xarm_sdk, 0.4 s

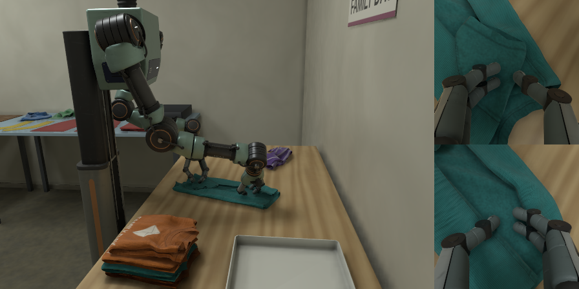R 462 -35 24, -4 59 -80, 89 39 24, 17, tips 0 -18 146, 12 16 146, -12 16 146. L 253 80 32, 7 -61 -79, -90 -38 21, 17, tips 0 18 146, 12 -16 147, -12 -16 147. Base. Camera 344 -1243 565, 0 96 -28, 100 -1 -3
right.set_servo_cartesian([462.3, -35.3, 23.5, 163.2, -33.0, 123.3])
right.set_gripper_position(114)
right.move_thumb(0.0, -17.9, 145.5)
right.move_index(11.5, 16.0, 146.3)
right.move_middle(-11.5, 16.3, 146.4)
left.set_servo_cartesian([253.0, 80.4, 32.3, 164.8, -35.3, -57.9])
left.set_gripper_position(115)
left.move_thumb(0.0, 17.7, 145.6)
left.move_index(11.5, -16.4, 146.8)
left.move_middle(-11.5, -16.4, 146.9)
base.move(0.0, 0.0, 0.0)

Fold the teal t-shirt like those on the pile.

right.set_servo_cartesian([456.3, -41.3, 53.4, 163.4, -32.8, 123.2])
right.set_gripper_position(183)
right.move_thumb(0.0, -23.5, 146.1)
right.move_index(11.5, 21.7, 146.2)
right.move_middle(-11.5, 21.2, 146.4)
left.set_servo_cartesian([252.6, 79.8, 58.6, 164.5, -35.4, -57.7])
left.set_gripper_position(177)
left.move_thumb(0.0, 22.3, 145.6)
left.move_index(11.5, -21.4, 146.8)
left.move_middle(-11.5, -21.6, 146.6)
base.move(0.1, 0.0, 0.0)
